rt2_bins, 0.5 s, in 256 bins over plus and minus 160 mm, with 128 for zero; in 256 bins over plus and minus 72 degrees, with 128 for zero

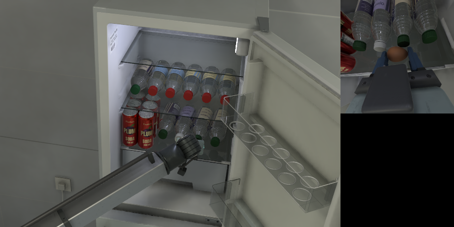R 1195 54 1196, 55 60 -58, 74 -67 0, 56. Camera 292 -1008 2223, 51 67 -54, 82 -58 5

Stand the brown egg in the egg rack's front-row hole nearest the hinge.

0 79 95 125 128 128 128 111
